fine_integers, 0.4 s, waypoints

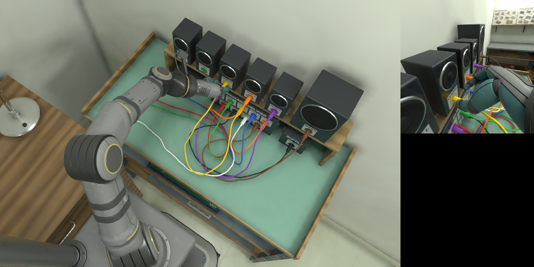R 574 84 204, 73 -2 -68, 2 -100 5, 14, tips 11 21 104, 13 58 105, 5 37 57. Base. Camera 111 -148 1062, 32 21 -92, 56 -83 0
57382,8419,20394,28496,510,12342,1364,1140,2130,10415,1258,5848,10525,545,3659,5744,0,0,0

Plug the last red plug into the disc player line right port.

54474,12669,21492,29523,5521,12825,1328,1228,2126,10445,1255,5821,10516,544,3650,6152,13,-1,0
